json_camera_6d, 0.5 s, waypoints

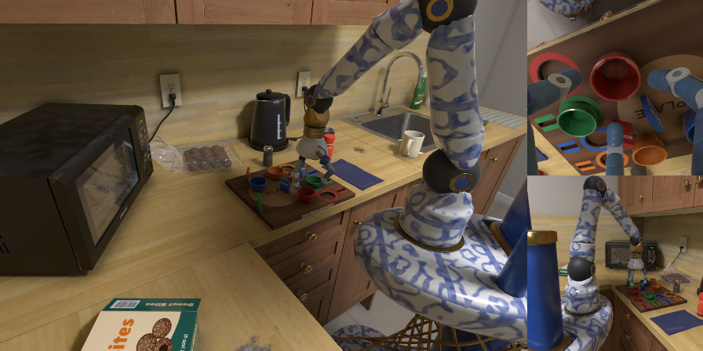R 133 16 917, -5 87 50, -96 -18 23, 68, tips 0 -42 146, 36 21 146, -36 21 146. Base. Camera 543, 4 -87 -49
{"arm": {"position": [0.133, 0.016, 0.917], "rotation": [-0.290, 0.465, -0.836, -0.956, -0.183, 0.229], "gripper": 0.068, "thumb": [0.000, -0.042, 0.146], "index": [0.036, 0.021, 0.146], "middle": [-0.036, 0.021, 0.146]}, "base": [0.000, 0.000, 0.000]}

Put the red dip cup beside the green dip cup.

{"arm": {"position": [0.132, 0.035, 0.928], "rotation": [-0.288, 0.462, -0.839, -0.956, -0.182, 0.228], "gripper": 0.063, "thumb": [0.000, -0.039, 0.146], "index": [0.034, 0.020, 0.146], "middle": [-0.033, 0.019, 0.146]}, "base": [0.000, 0.000, 0.000]}
